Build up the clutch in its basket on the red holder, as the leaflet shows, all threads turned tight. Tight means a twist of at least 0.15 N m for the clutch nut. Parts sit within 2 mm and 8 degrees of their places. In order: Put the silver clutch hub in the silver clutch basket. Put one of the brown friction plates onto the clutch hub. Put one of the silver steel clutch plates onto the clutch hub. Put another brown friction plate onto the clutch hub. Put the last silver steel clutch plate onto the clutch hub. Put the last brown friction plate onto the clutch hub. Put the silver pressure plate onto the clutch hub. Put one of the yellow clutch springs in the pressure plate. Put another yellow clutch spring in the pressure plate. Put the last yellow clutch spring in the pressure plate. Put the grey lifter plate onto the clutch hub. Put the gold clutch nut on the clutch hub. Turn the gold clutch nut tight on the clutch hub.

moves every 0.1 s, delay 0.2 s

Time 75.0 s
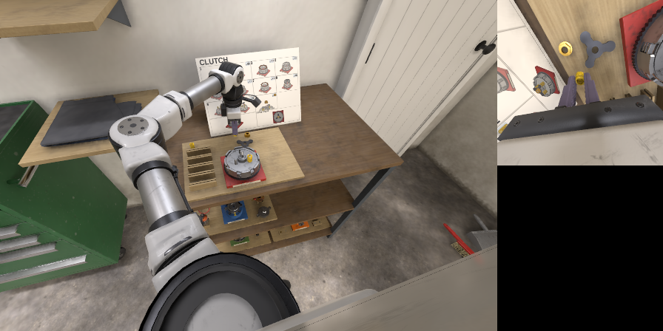C551 R485630401500600500509500400016e444569322

R503477453499484500500
R504480451499484500500
R503481451499484500500
R503481450499484499500
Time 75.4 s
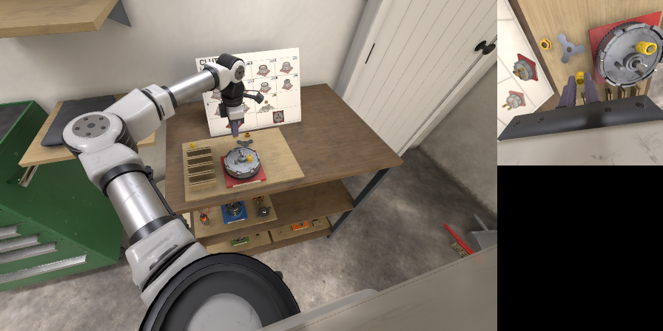C551 R486619383499600500528500404016e434561313

R503482451499484499500
R503489457499486500500e484492477
R503498466499489500500e487498482
R502509480499493500500e492502490
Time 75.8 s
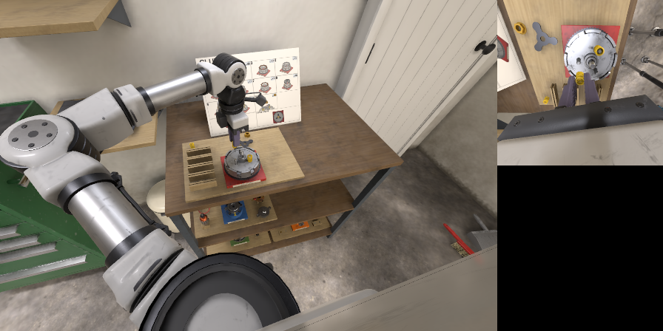C551 R487612363500600500549500413016e425554301

R500515491
R500512498500499500500
R500505500
R500501500
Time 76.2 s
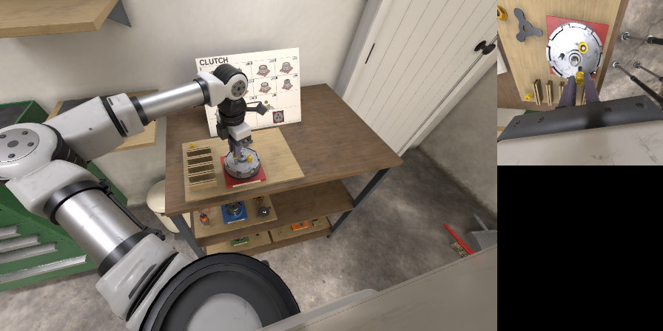C551 R487615356500600499556499417016e421554297

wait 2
R500502500
R500505500
R500506500
R500506500
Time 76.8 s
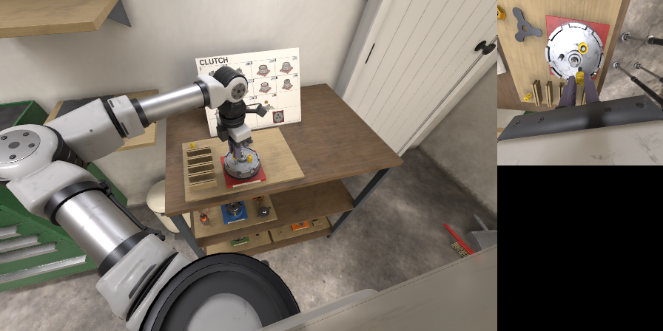C551 R487616356500600499556500417016e421555297

R500506500
R500506500
R500506500
R500506500
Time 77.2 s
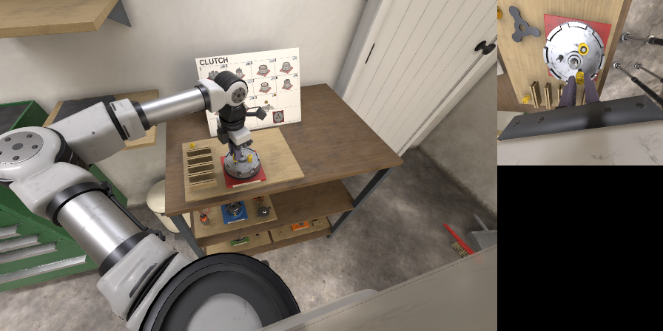C551 R487619356500600499556500417016e421556297

R500506500
R500506500
R500506500
R500506500
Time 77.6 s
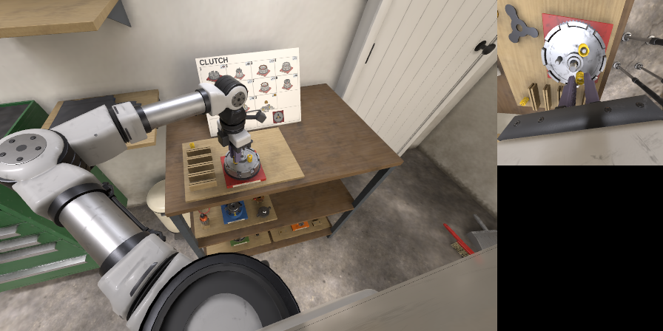C551 R487621356500600499556500417016e421558297

R500504500
hold
hold
R500502499500500500510
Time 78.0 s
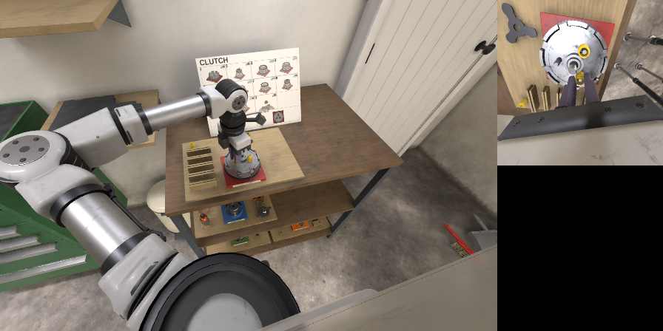C551 R487623356500600500556500417016e421558297

R500502499500500500509
hold
hold
hold
hold
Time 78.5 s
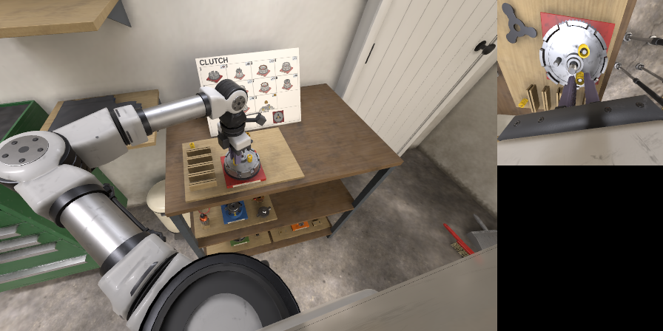C551 R487623356500600500556500417016e420558297

hold
hold
R500488501
R496478503500499500507
R484482511500495500500
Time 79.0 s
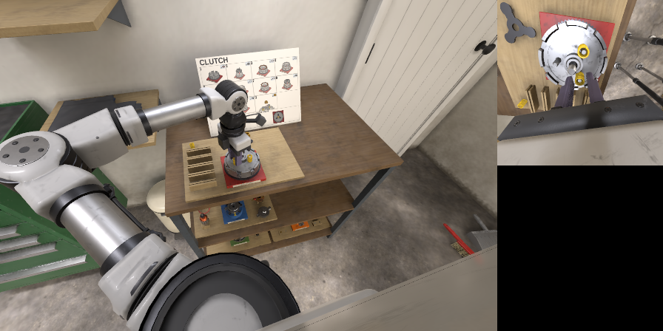C551 R487624356500600499556500417025e420559297

R470495520500490500500
R462507527500487500500
R460512528500487500500
R461514528500487500500
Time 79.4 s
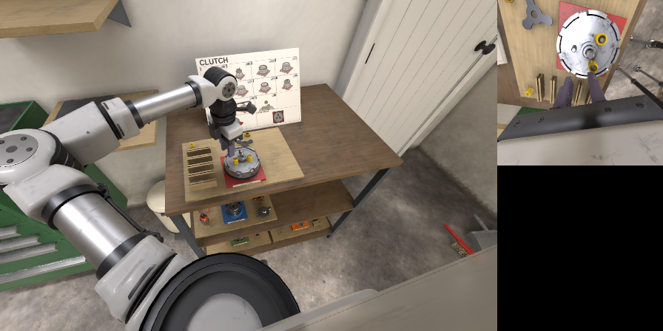C551 R479618362500600500564500423032e420556295

R460514528500487501500
R460514528500487501500
R461514528501487500500
R461513527501487500500
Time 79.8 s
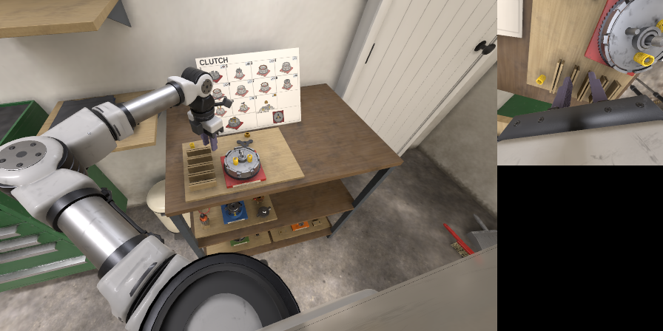C551 R463624373500600499577499437032e419560296

R462513526500487501500
R468511522500490501500
R477509517501493500500
R487505509501496500500
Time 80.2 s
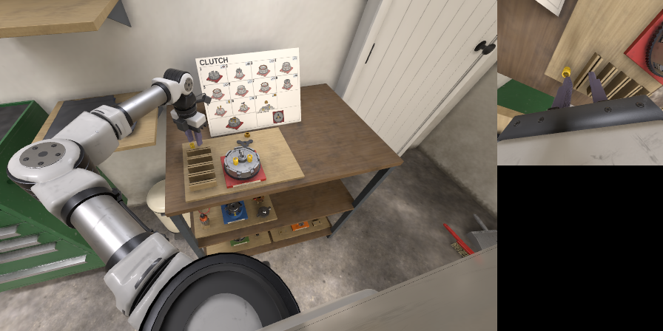C551 R447629384500600499588499452032e421564299

hold
hold
hold
R500506500
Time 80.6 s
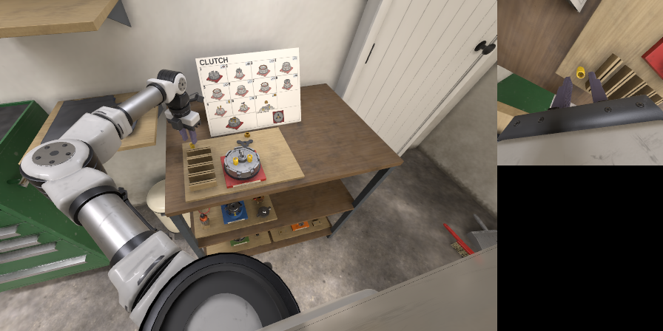C551 R442631387500600499590499456032e422566301

R501512500
R501515500
R501512500
R500508500
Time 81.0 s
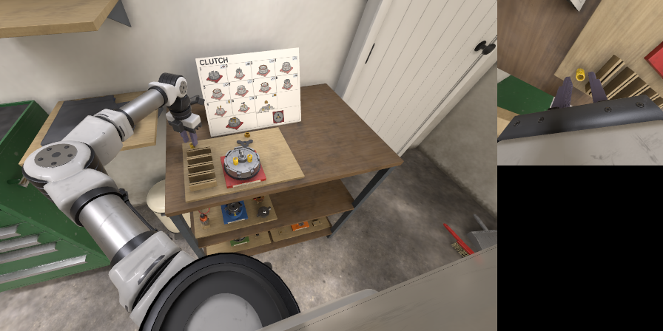C551 R443634387500600499590499456032e422567301

hold
hold
R500500500500500500468
hold
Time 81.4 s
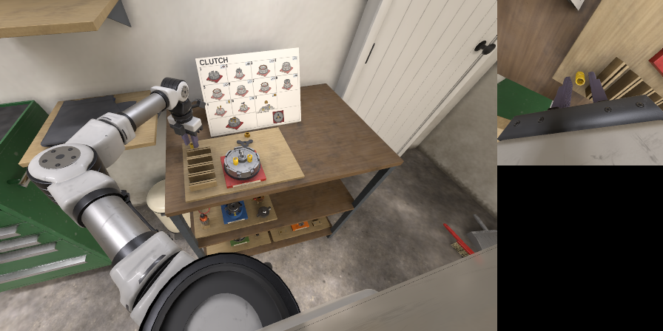C551 R443637387500600499590500456032e422569301

hold
hold
hold
hold
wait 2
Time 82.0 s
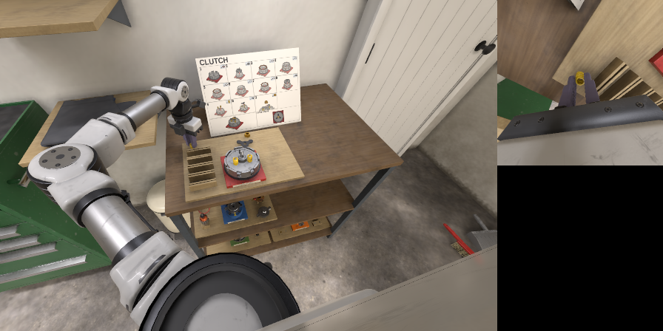C551 R443637387500600499590500456016e422569301

R500487500
R503475499500499500500
R515470494500495500500
R528473489500491500500
R539479485500489500500
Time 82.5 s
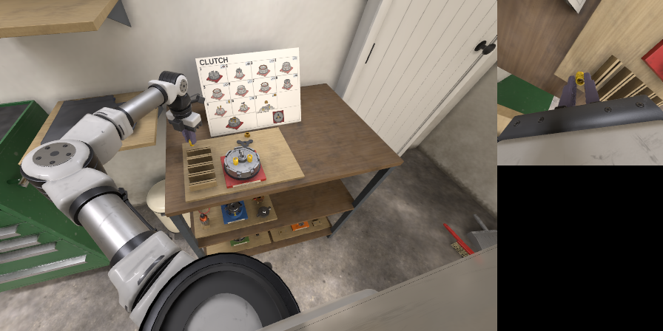C551 R443630387500600500590500457016e422566301

R543484482499487500500
R545487481499486500500
R545488481500486500500
R545488482500486499500
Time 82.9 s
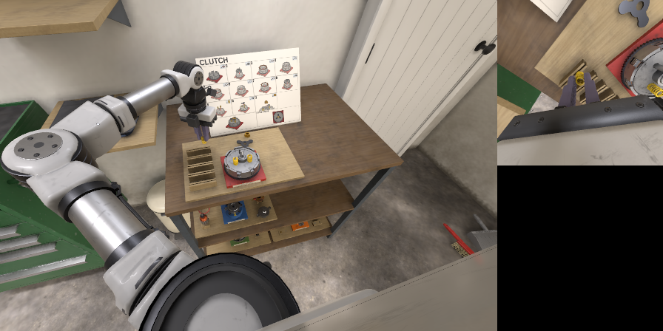C551 R459622381500600499596500473016e422559300

R545488482499486499500
R545488482499486499500
R543489482500486500500
R534495486500489500500e508496508
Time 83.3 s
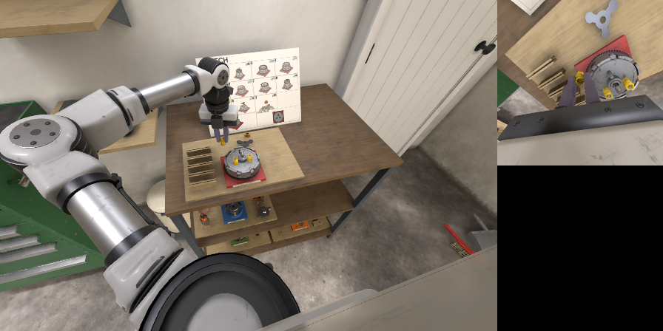C551 R478617373500600499600500493016e425554301

R523500491500493500500e505500506
R511503496
hold
hold
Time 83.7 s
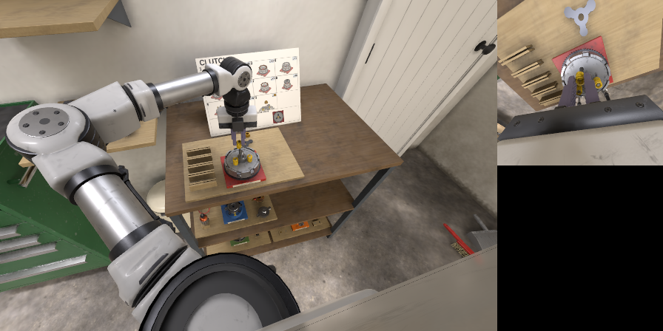C551 R491616368500600500600500507016e428551304

hold
R500501500
R500503500
R500505500
R500505500
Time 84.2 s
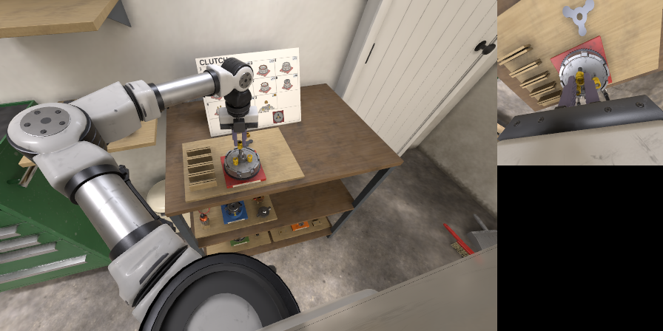C551 R491616368500600499600500507016e428551304

R500506500
R500506500
R500506500
R499506500
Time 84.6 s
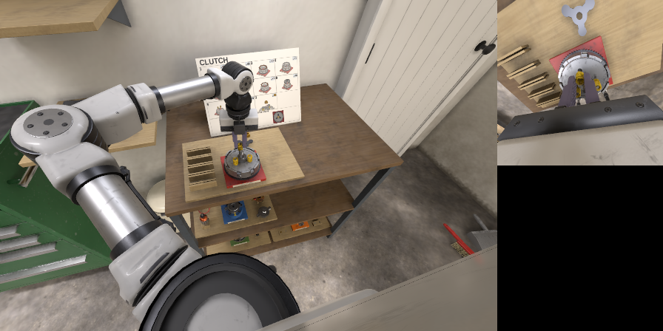C551 R491618368500600499600500507016e428552305

R499506500
R500506500
R501506500
R500506500
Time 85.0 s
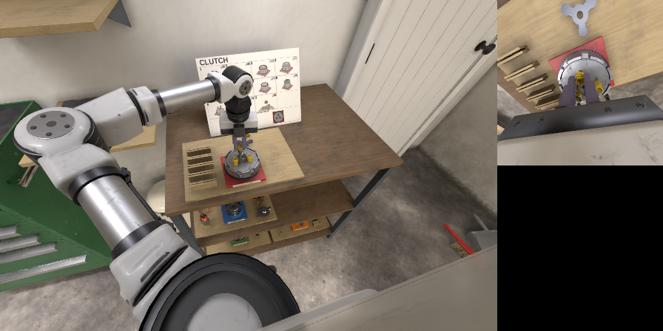C551 R491621368500600499600500507016e428553305

R500506500
R500505500
hold
hold
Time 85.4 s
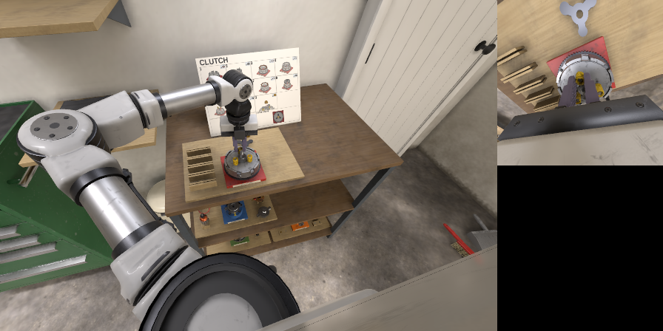C551 R491623368500600499600500507016e428555305

R500500500
hold
hold
hold
R500500500500500500510
R500500500500500500509
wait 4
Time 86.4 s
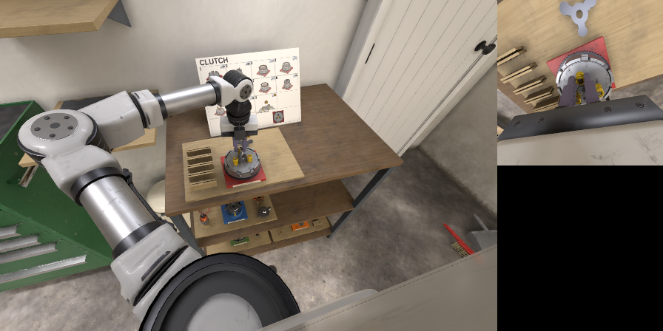C551 R491623368500600499600500507016e428555305

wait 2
R500490500
R500482503500502500540
R501488514500508500540
R502504527500515500540
